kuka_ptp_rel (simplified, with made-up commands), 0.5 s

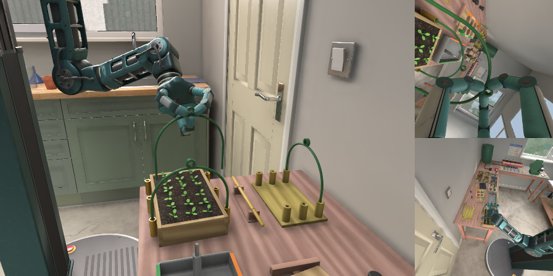R joints 28 -7 118 -33 -87 52, 318 -334 222, 7 -98 -17, 1 -17 99, 10, tips 0 -8 135, 13 8 136, -14 8 135. Torso joints 688. Camera 184 -836 374, 29 89 -35, 95 -31 0

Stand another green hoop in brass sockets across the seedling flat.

PTP_REL {A1 -0.85, A2 -0.18, A3 -5.77, A4 -2.27, A5 1.29, A6 8.56}
GRIP(0.0)
SET_middle({middle_x 0.0, middle_y 0.0, middle_z 0.9})
